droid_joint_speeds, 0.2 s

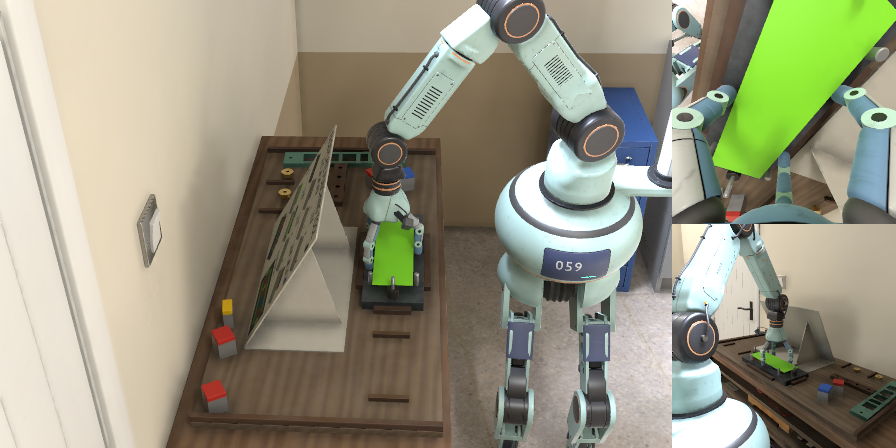R joints 69 28 114 11 36 12, 150 -421 55, 0 0 -100, 0 -100 0, 116, tips 0 -66 147, 57 33 147, -57 33 147. Torso joints 287. Base. Camera 1689 -372 1165, -82 -8 -56, -8 100 -3

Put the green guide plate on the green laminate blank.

[0.04, -0.21, -0.03, -0.06, 0.24, 0.08, 0.18, 0.000, 0.000, 0.000, 0.000, 0.000, 0.000, 0.000, 0.000, 0.000, 0.000, 0.000, 0.000, 0.00]
